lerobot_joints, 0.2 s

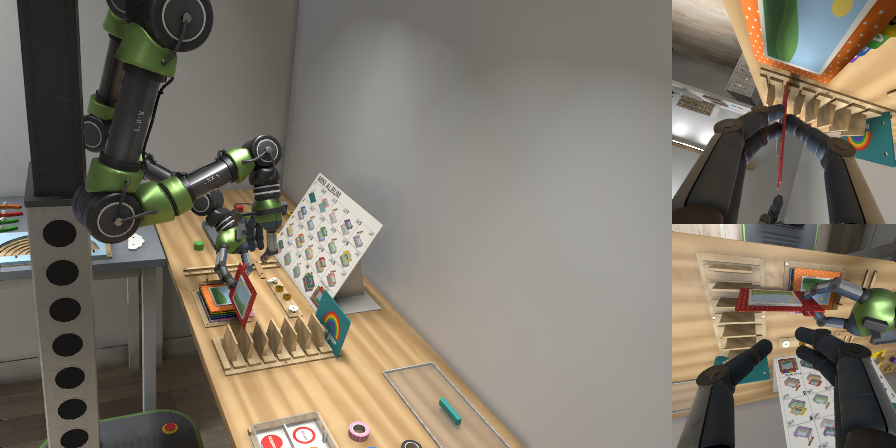R joints -16 -24 134 -28 -109 -91, 301 -174 1036, 1 25 -97, -15 96 25, 25, tips 0 -22 146, 12 20 147, -12 20 147. L joints -42 -24 99 13 -23 -122, 269 -86 906, -13 -78 -61, 97 2 -23, 0, tips 0 7 145, 12 -7 146, -12 -7 147. Torso joints 803. Base. Camera -90 -1306 1629, 42 82 -39, 91 -40 12
{"right_j1.pos": -16.0, "right_j2.pos": -24.3, "right_j3.pos": 134.4, "right_j4.pos": -27.5, "right_j5.pos": -108.7, "right_j6.pos": -90.9, "right_grip.pos": 20, "right_thumb_x.pos": 0.0, "right_thumb_y.pos": -21.6, "right_thumb_z.pos": 145.6, "right_index_x.pos": 11.5, "right_index_y.pos": 20.4, "right_index_z.pos": 146.7, "right_middle_x.pos": -11.5, "right_middle_y.pos": 20.5, "right_middle_z.pos": 146.6, "left_j1.pos": -41.7, "left_j2.pos": -24.2, "left_j3.pos": 98.6, "left_j4.pos": 13.4, "left_j5.pos": -23.0, "left_j6.pos": -122.2, "left_grip.pos": 0, "left_thumb_x.pos": 0.0, "left_thumb_y.pos": 7.4, "left_thumb_z.pos": 145.1, "left_index_x.pos": 11.5, "left_index_y.pos": -6.8, "left_index_z.pos": 146.2, "left_middle_x.pos": -11.5, "left_middle_y.pos": -7.0, "left_middle_z.pos": 146.8, "t1.pos": 802.7, "forward.pos": 0.0, "left.pos": 0.0, "turn_left.pos": 0.0}

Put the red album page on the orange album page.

{"right_j1.pos": -15.9, "right_j2.pos": -24.2, "right_j3.pos": 134.4, "right_j4.pos": -27.5, "right_j5.pos": -108.7, "right_j6.pos": -91.0, "right_grip.pos": 20, "right_thumb_x.pos": 0.0, "right_thumb_y.pos": -21.6, "right_thumb_z.pos": 145.5, "right_index_x.pos": 11.5, "right_index_y.pos": 20.5, "right_index_z.pos": 146.7, "right_middle_x.pos": -11.5, "right_middle_y.pos": 20.8, "right_middle_z.pos": 146.6, "left_j1.pos": -26.1, "left_j2.pos": -28.0, "left_j3.pos": 105.3, "left_j4.pos": 33.0, "left_j5.pos": -35.5, "left_j6.pos": -146.4, "left_grip.pos": 0, "left_thumb_x.pos": 0.0, "left_thumb_y.pos": -2.6, "left_thumb_z.pos": 140.7, "left_index_x.pos": 11.5, "left_index_y.pos": 0.9, "left_index_z.pos": 143.2, "left_middle_x.pos": -11.5, "left_middle_y.pos": 1.9, "left_middle_z.pos": 143.2, "t1.pos": 802.7, "forward.pos": 0.0, "left.pos": 0.0, "turn_left.pos": 0.0}
